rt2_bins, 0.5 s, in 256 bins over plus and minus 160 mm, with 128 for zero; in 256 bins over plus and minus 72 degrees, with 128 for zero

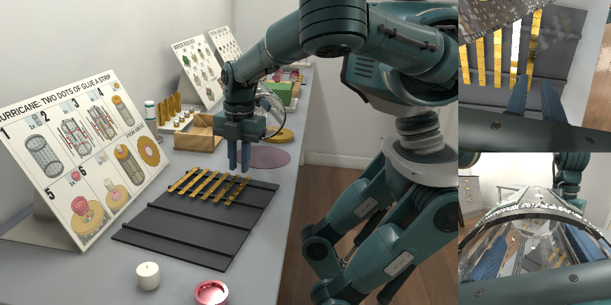R 389 -22 186, -25 97 -2, 92 24 31, 82. L 416 174 91, -1 1 -100, -91 42 1, 20. Base. Camera 397 949 459, 5 -92 -40, -100 -5 0

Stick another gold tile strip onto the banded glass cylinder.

0 128 128 128 128 128 128 0 130 131 113 128 128 134 210 128 128 128
